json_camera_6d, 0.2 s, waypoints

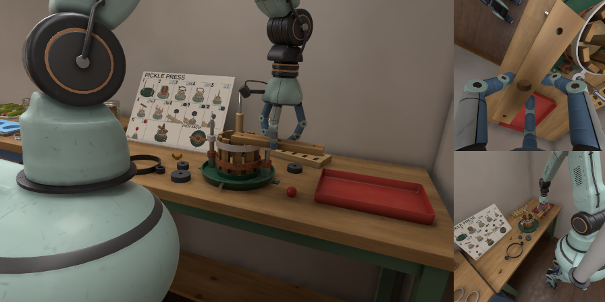R 125 -27 725, -4 94 33, 40 -29 87, 46, tips 0 -36 147, 25 15 146, -24 15 146. Base. Camera 366, 2 -95 -32
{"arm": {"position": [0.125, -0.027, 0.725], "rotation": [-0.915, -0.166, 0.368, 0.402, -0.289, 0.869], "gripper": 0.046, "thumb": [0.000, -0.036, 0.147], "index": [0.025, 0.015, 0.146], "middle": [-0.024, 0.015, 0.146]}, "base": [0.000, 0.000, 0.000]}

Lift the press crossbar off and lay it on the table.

{"arm": {"position": [0.137, 0.026, 0.718], "rotation": [-0.914, -0.165, 0.370, 0.403, -0.289, 0.868], "gripper": 0.031, "thumb": [0.000, -0.023, 0.143], "index": [0.024, 0.007, 0.144], "middle": [-0.023, 0.007, 0.144]}, "base": [0.000, 0.000, 0.000]}
